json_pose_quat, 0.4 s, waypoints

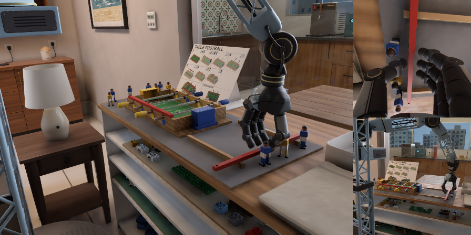R 647 -511 56, -1 9 -100, -7 99 9, 21, tips 0 -23 176, 30 22 178, 0 21 178, -30 22 178. Base. Camera 53 -1098 420, 44 84 -32, 88 -48 -6
{"arm": {"position": [0.647, -0.511, 0.056], "rotation": [0.003, 0.034, -0.998, -0.047], "gripper": 0.021, "thumb": [0.000, -0.023, 0.176], "index": [0.030, 0.022, 0.178], "middle": [0.000, 0.021, 0.178], "ring": [-0.030, 0.022, 0.178]}, "base": [0.000, 0.000, 0.000]}

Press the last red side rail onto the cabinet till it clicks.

{"arm": {"position": [0.647, -0.512, 0.044], "rotation": [0.002, 0.034, -0.998, -0.046], "ring": [-0.030, 0.021, 0.178]}}
